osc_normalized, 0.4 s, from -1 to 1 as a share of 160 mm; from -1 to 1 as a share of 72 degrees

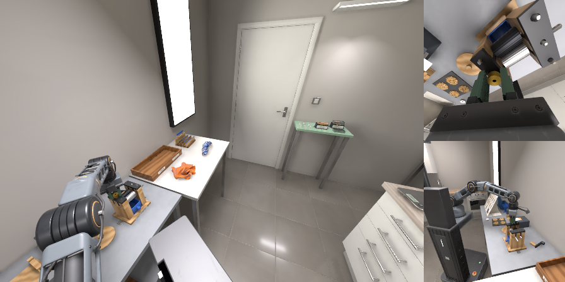R -58 -598 187, 0 0 -100, -100 -1 0, 25. Base. Head -130 29. Camera -118 96 772, -56 -67 -49, -77 64 0

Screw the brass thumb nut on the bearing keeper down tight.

[0.003, 0.005, 0.000, -0.004, -0.004, -0.006, 0.16, 0.000, 0.000, 0.000, 0.000, 0.000]
